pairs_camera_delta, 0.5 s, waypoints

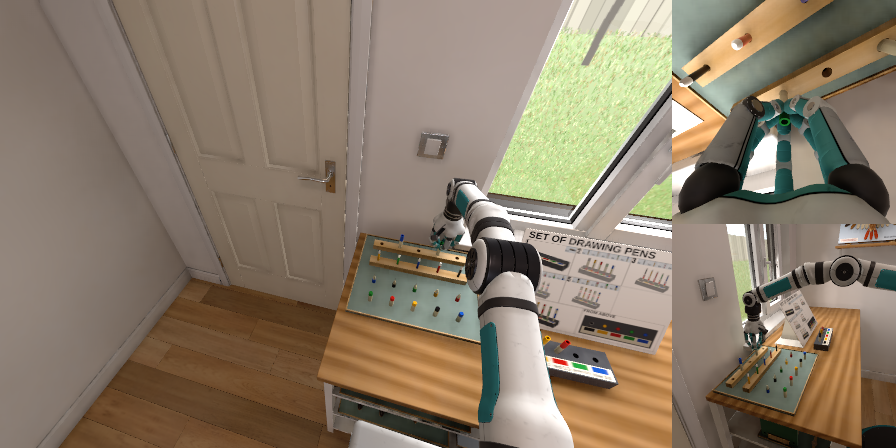R 381 74 1037, 2 69 72, 14 -72 68, 8, tips 0 -12 147, 12 -4 146, 8 10 147, -7 10 147, -11 -4 147. Base. Camera 845, 0 -73 -68

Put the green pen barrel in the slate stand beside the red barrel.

position x=+0 y=-18 z=-22 rotation rx=-0.1 ry=-0.3 rz=+0.3 grip=-8 thumb thumb_x=+0 thumb_y=+7 thumb_z=-4 index index_x=-9 index_y=+3 index_z=-5 middle middle_x=-7 middle_y=-9 middle_z=-6 ring ring_x=+6 ring_y=-9 ring_z=-6 little little_x=+9 little_y=+4 little_z=-5 | base forward=+0 left=+0 turn_left=+0.0
